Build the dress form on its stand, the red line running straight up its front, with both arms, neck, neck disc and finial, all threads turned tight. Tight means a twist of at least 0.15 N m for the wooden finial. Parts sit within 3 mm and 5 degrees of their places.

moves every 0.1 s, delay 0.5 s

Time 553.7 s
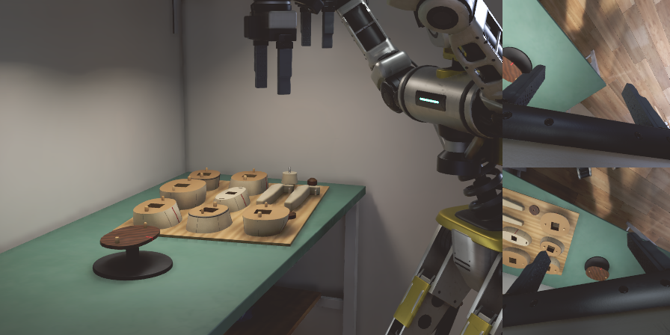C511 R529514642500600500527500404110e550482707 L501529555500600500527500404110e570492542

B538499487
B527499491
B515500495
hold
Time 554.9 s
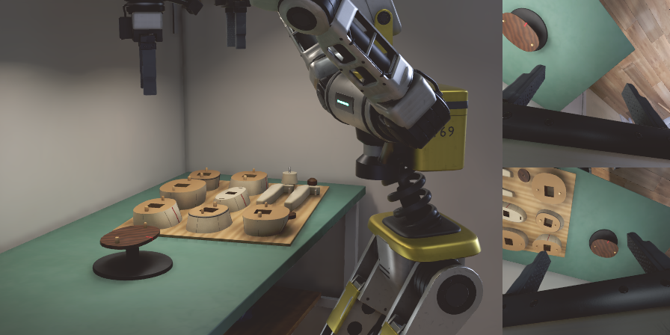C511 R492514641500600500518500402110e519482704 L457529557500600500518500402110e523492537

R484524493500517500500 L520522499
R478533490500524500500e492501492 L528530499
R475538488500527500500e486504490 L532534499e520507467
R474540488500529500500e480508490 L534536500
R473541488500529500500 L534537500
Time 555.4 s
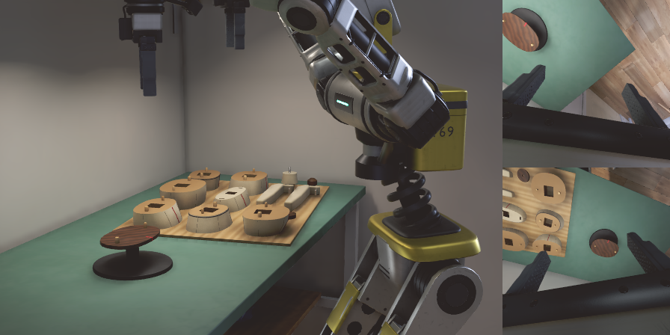C511 R491516640500600500514500401110e518483704 L458531558500600500518500402110e525491534

R473540488500529501500 L534536500
R473539488500529501500 L535537500
R473540488500529501500e479513484 L535537500e513519476
R474541488499529500500 L534536500
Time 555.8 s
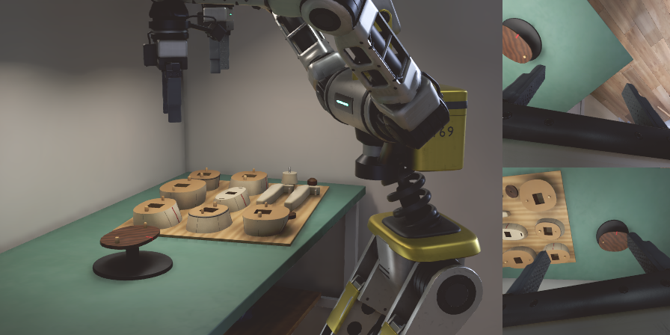C511 R481531636500600500477500403110e512485700 L470544557500600500518500402110e534493521

R473540488499529500500e478517483 L533536499
R473539488500529501500e477521482 L533535500e510522481
R473540488500530501500e475526484 L531532500e508524482
R473541487500530501500e477527482 L523524499
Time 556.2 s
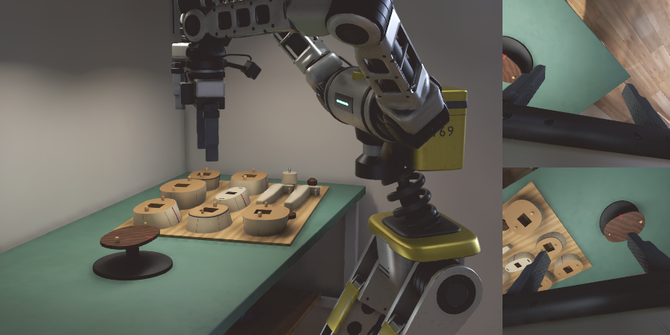C511 R469549631500600501437501422110e503489692 L485561557500600500518500402110e542499510

R473540488500529500500e479529482 L514515500
R473540488500529500500e482529480 L507507500e501508496
R473540488500529501500e484530479 L502502500
R474539488500528501500e486532480
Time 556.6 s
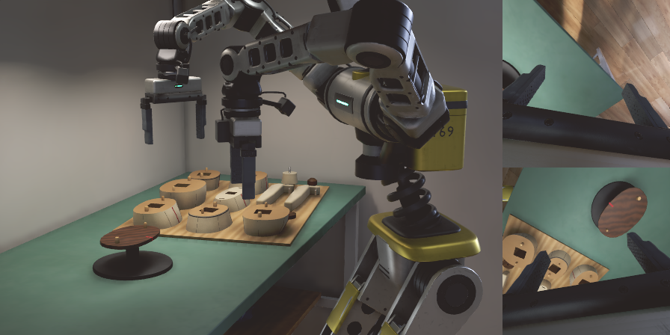C511 R457567626500600500410500457110e493498685 L500576557500600500518500402110e546508502

R477535489499526501500
R482526492499519501500
R489516495500512500500
R495507497500506500500e498510496
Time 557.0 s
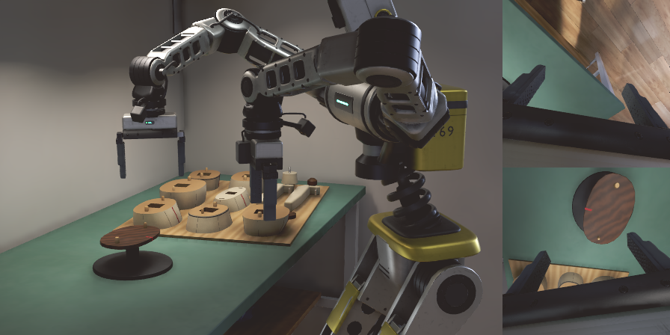C511 R445585620501600500400501501110e484511675 L505582557500600500518500402110e547511500

hold
hold
hold
R500506502
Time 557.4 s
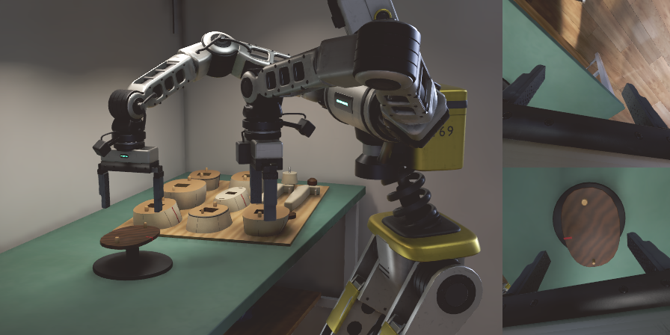C511 R436599616500600500406500534110e481522668 L505582557500600500518500402110e547511500

R500512505
R500518506
R499522505500499500500
R500523502
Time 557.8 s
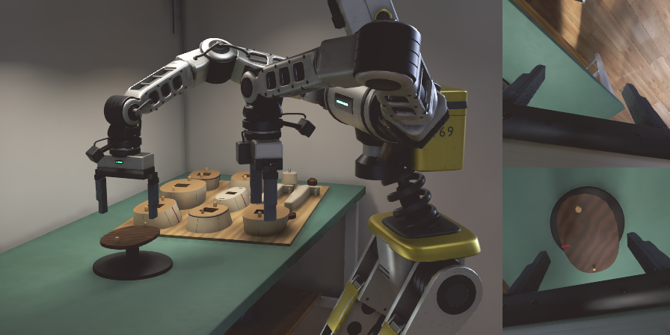C511 R436600616500600500407500537110e480523668 L505582557500600500518500402110e547511500

R500521501e497518503
R500517500
R500513500
R500507499
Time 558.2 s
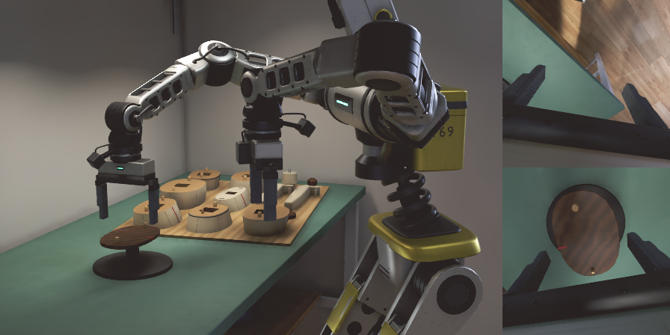C511 R435606617500600500407500537110e479527669 L505582557500600500518500402110e547511500

R500503500500500500460
R500501500500500500460
R499500500500500501490
R500500500500500501490
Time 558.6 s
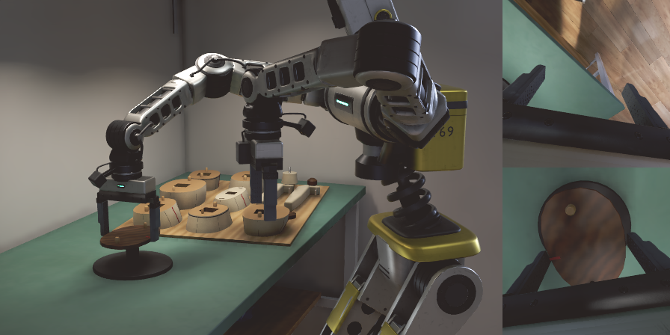C511 R435614618500600500407500536110e478533669 L505582557500600500518500402110e547511500

R500500500500500501490
R501500500
R504500500
R512500500
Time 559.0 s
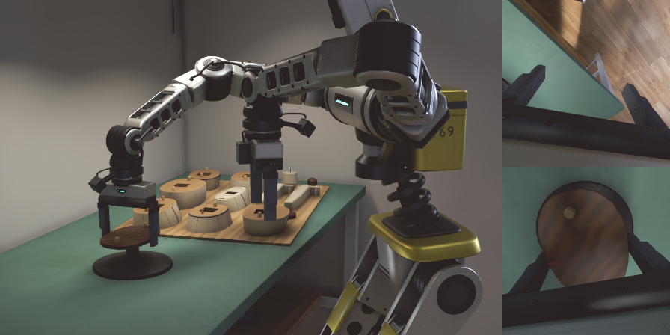C511 R436616618500600500407500536105e478533669 L505582557500600500518500402110e547511500

R522499499
R534498497501500499500
R542497495
R545496495
R546495496
R546495496499500498500
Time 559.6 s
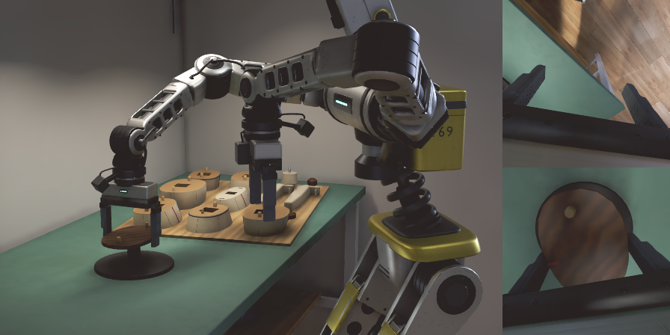C511 R439616618498600500407498537105e479531671 L505582557500600500518500402110e547511500

R545495496e504484500
R543494496e505482497
R542494496e504486497
R534493496e504488496
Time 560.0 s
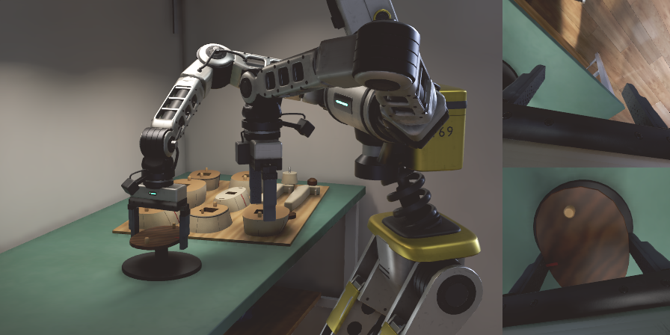C511 R456617617498600501407498536105e480525674 L505582557500600500518500402110e547511500

R525493497
R515494498
R508494498
hold
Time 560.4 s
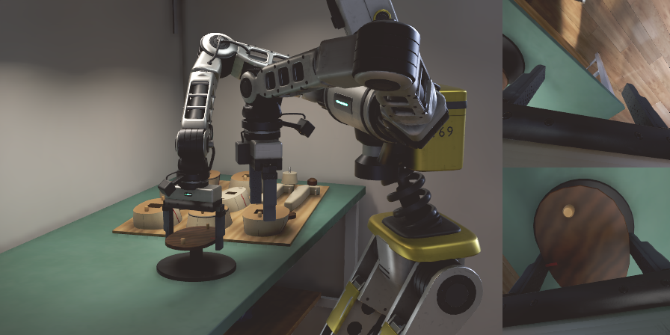C511 R475617615500600500407500537105e481519673 L505582557500600500518500402110e547511500

R500494499
hold
R500494500500500500510
hold
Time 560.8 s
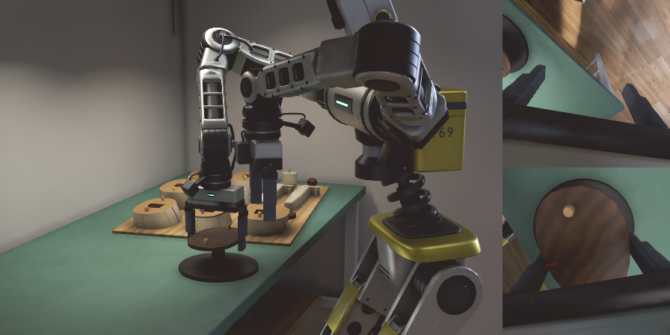C511 R482617615500600500407500537105e482517671 L505582557500600500518500402110e547512500

hold
hold
hold
R500498501
R500493501 L500500500
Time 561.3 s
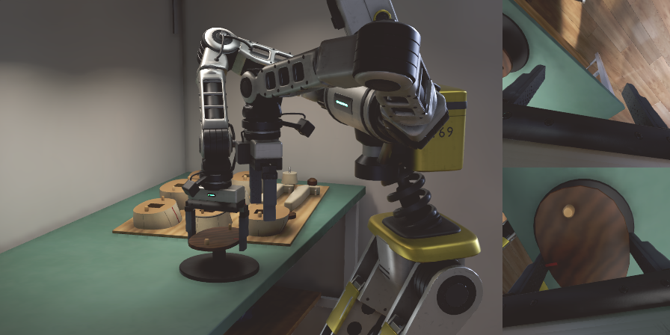C511 R482615614499600500407499537110e482516671 L505582557500600500518500402110e547512500

R500485500
R501479500500498500500
R501479500500493500500
R501482500500487500460
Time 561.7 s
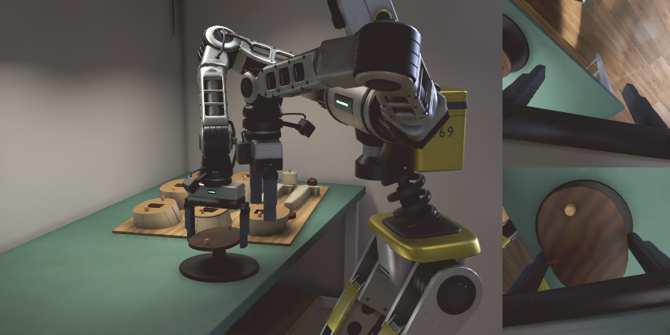C511 R482615614500600500407500537110e482516672 L505582557500600500518500402110e547512500

R501488500500480500460
R500493500500474500460
R500497500500470500460
R501498499500469500460
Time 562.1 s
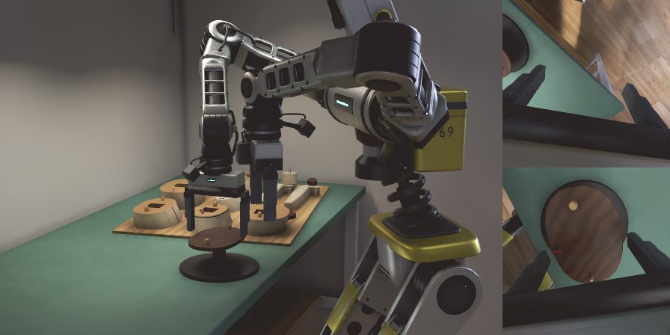C511 R482607614500600500405500532110e484512675 L505582557500600500518500402110e547512500

R501498500500469500472e499502501
R501498500500469500500
R500497500500469500500
R500498500500469500500
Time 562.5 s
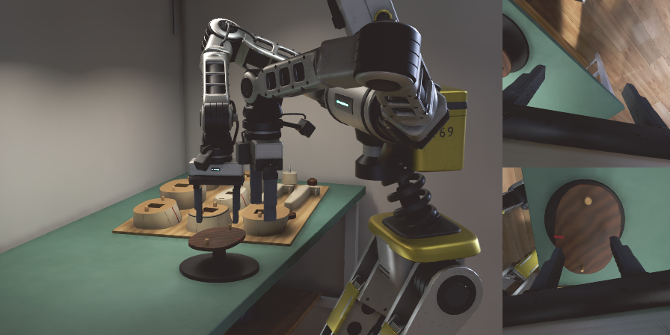C511 R483603614499600500400499496036e484513677 L505582557500600500518500402110e547512500

R501498500500469500500
R501498499500469500500
R500498500501470500500
R500498500501474500500
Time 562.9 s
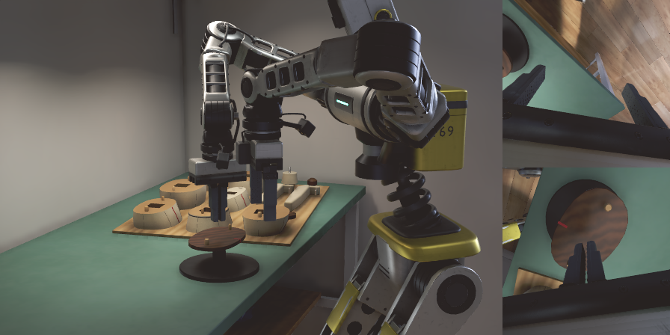C511 R483602614500600500413499450005e483514679 L505582557500600500518500402110e547511500

R501498500500481500500
R500499500500489500500e501498499
R500500500500495500500
hold
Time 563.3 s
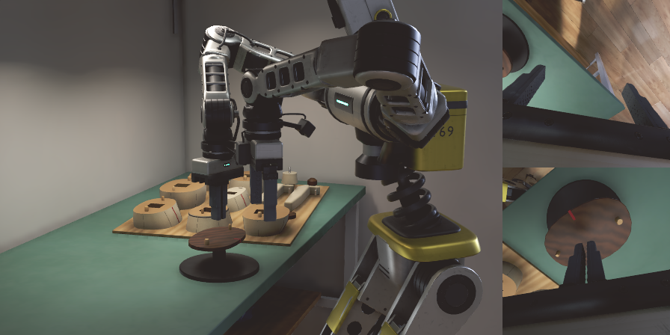C511 R483601614500600500445500416005e482516680 L505582557500600500518500402110e547511500

R500500500
hold
R500500501
R498500507500505500500
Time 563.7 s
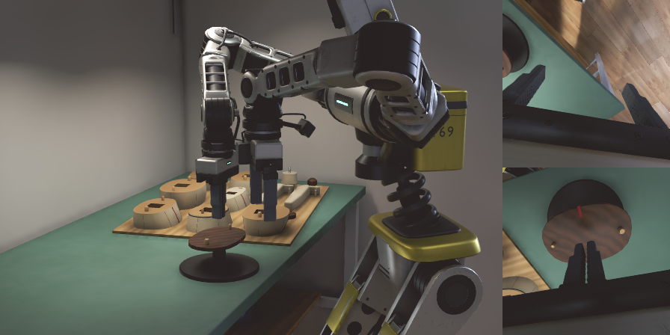C511 R483601614500600500463500407005e483516680 L505582557500600500518500402110e547512500

R496501516500511500500
R493501530500520500500
R489501543500528500500
R488502550500533500500
R488502551500534500500
R487502551500535500500e520510549
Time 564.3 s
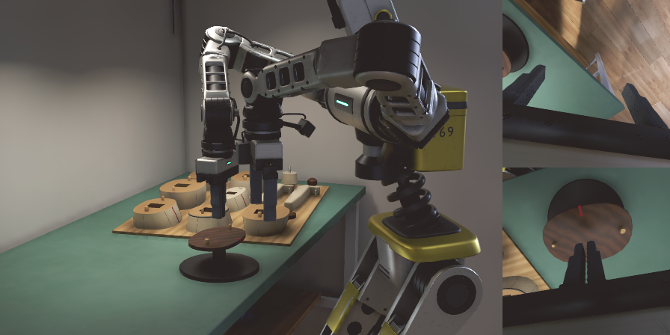C511 R483601616500600500458500409005e483516683 L505582557500600500518500402110e547512500

R487502552500535500500e523519550
R487502552500534499500e526523548
R487502552501534500500e528525543
R487503552501535500500
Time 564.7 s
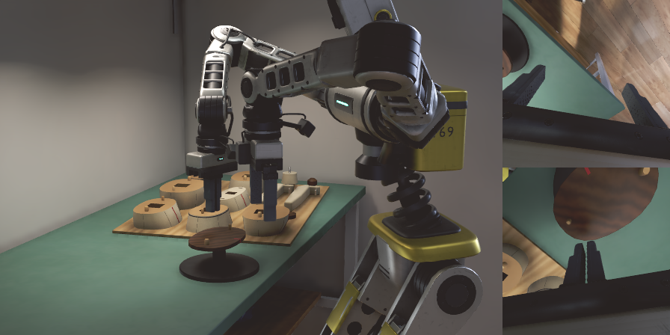C511 R478602635500600500424499436005e489516703 L505582557500600500518500402110e547512500

R487502552500535500500
R487502552500534500500
R487502552501534500500
R487502552501534500500
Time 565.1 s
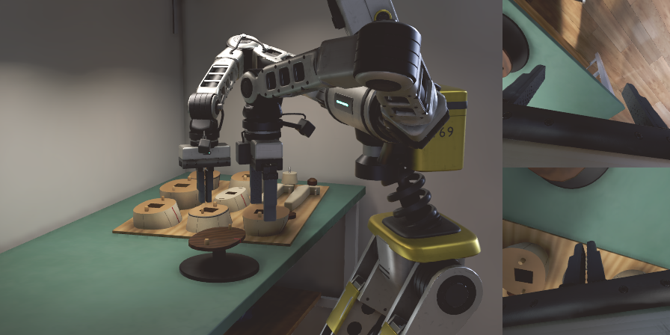C511 R473602655500600499403500477005e497523719 L505582557500600500518500402110e547512500

R487502552501535500500
R487502552500535500500
R487502551500534500500
R487502551501534500500
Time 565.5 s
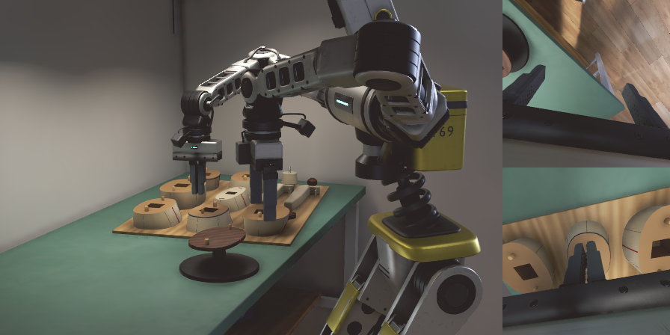C511 R467604681500600499407500536005e514532736 L505582557500600500518500402110e547511500

R487502552501534500500
R487502552501534500500
R487502551500534500500
R488504548500532500500
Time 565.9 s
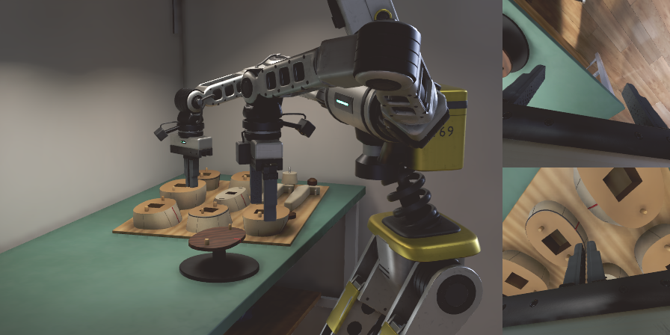C511 R461604705500600499439501579005e523537741 L505582557500600500518500402110e547511500

R489505542501529500500
R492506529501520501500
R495506516501510501500
R498503507501504500500
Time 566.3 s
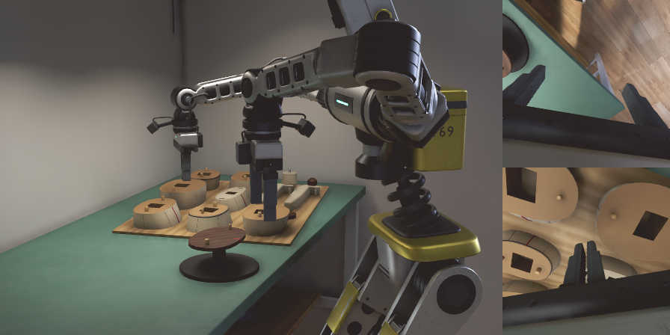C511 R456605728500600500487500599005e525538742 L505582557500600500518500402110e547511500

R499501502
hold
hold
R500506503
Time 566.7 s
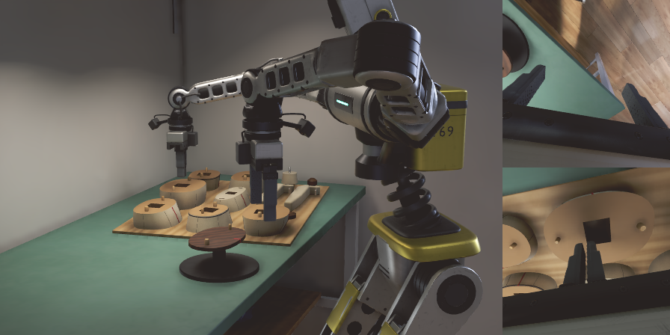C511 R452608744500600500524500597005e522538741 L505582557500600500518500402110e547511500

R500512506
R501519506
R501524504
R500521502
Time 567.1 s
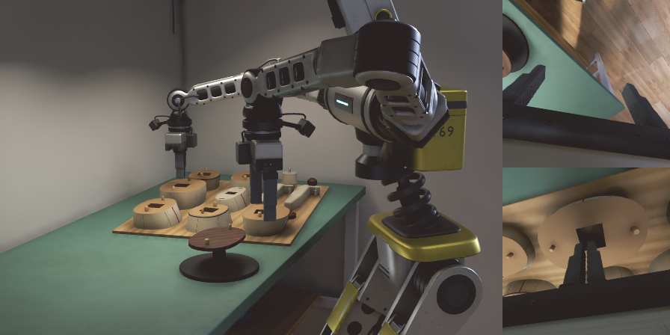C511 R451608745500600500526500597005e522538741 L505582557500600500518500402110e547511500

R500515501
R500508500
R500503500500499500523
hold
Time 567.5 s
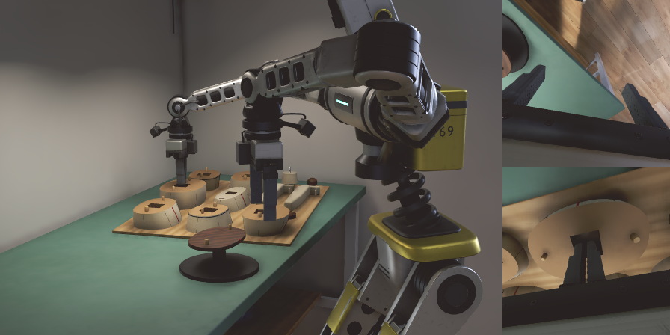C511 R452616747500600500526500597005e520540740 L505582557500600500518500402110e547511500

R499499500
R500498500
R500496499
R500490499
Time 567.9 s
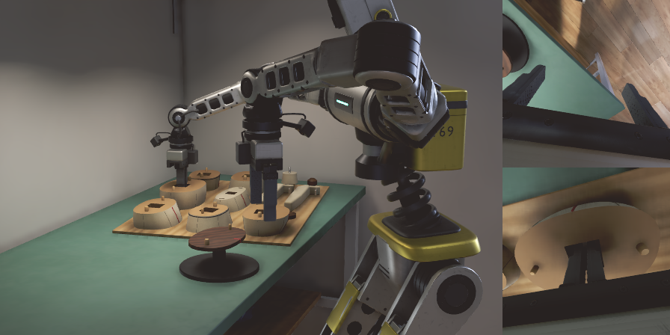C511 R452620747500600500525500597019e519541739 L505582557500600500518500402110e547511500

R500482500
R500469500
R501459498500499500500
R503461488500492500500
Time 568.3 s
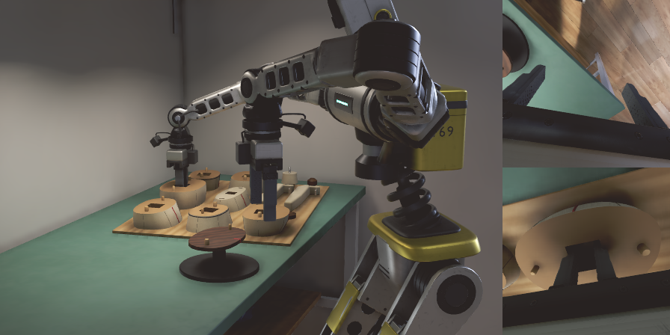C511 R452620747500600500525500597022e519541739 L505582557500600500518500402110e547511500

R506471477500485500500
R508484463500477500500
R511495454500470500500
R512499449499467500500
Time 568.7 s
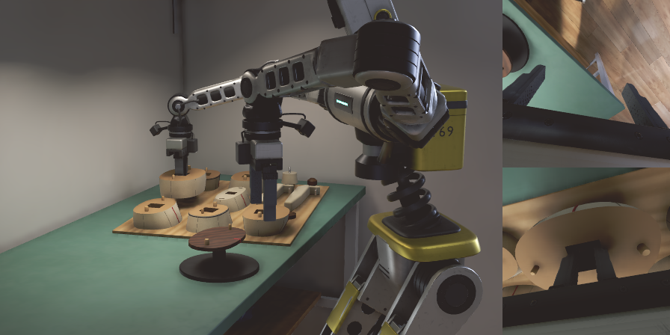C511 R452607747500600500524500597022e522539741 L505582557500600500518500402110e547511500

R513499448499467499500
R512499448500466499500
R512500448500466500500
R513500448499467500500e489493494
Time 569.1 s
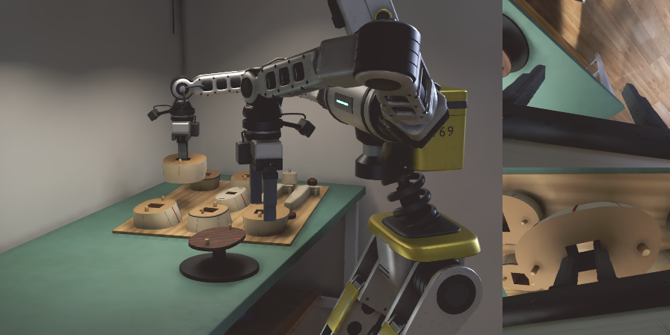C511 R455599735500600501497499600022e526539742 L505582557500600500518500402110e547511500

R513499449499467500500
R512498449500467500500
R512500448500467499500
R512500448499467499500
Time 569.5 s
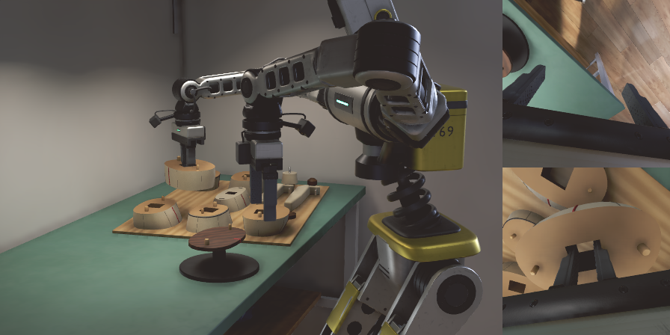C511 R461599709500600501443499582022e525538742 L505582557500600500518500402110e547511500

R513499449499467500500e472489480
R513499449500467500500e469487475
R512499449500467500500
R512499449499467500500
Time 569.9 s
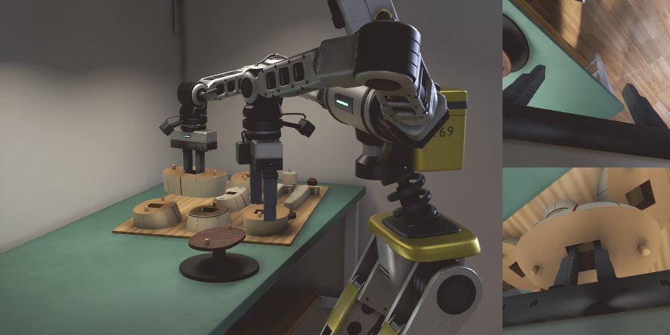C511 R466599686500600501410499543022e516535737 L505582557500600500518500402110e547511500

R512499449499467500500
R513499449500466500500
R512499449500467500500e472493455
R512499449500467500500e475494453
